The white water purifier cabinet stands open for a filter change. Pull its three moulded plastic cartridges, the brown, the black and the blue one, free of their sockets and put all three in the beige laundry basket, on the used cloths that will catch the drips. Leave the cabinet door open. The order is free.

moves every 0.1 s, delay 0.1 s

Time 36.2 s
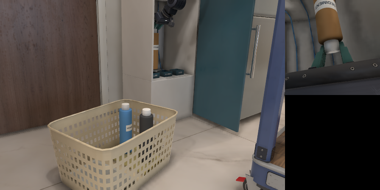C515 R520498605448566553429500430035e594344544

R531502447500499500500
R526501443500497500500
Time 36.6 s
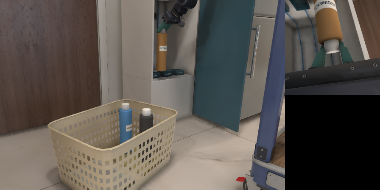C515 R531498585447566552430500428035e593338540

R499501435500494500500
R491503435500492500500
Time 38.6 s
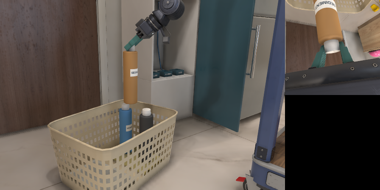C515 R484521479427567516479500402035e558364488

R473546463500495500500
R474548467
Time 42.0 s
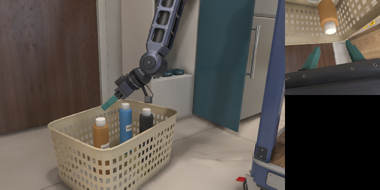C515 R471564449426567512485500401068e555407465

R509482499
R504491499
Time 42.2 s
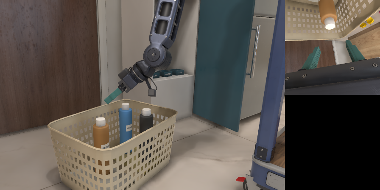C515 R473559449426567512485500401068e554402465

hold
hold
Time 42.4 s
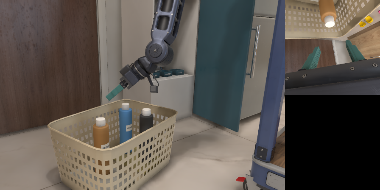C515 R474558449426567512485500401068e554401465

hold
hold
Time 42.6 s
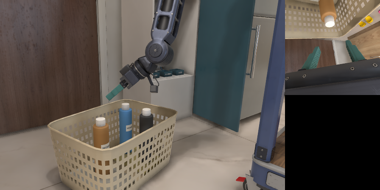C515 R474558449426567512485500401068e554401465

hold
hold
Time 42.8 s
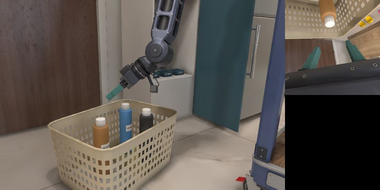C515 R474558449426567512485500401068e554401465

hold
hold
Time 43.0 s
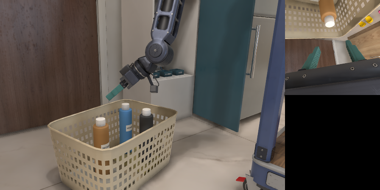C515 R474558449426567512485500401068e554401465

hold
hold
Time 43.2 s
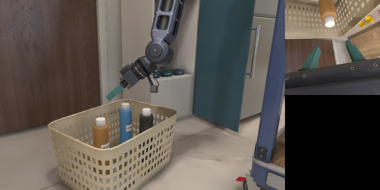C515 R474558449426567512485500401068e554401465

done
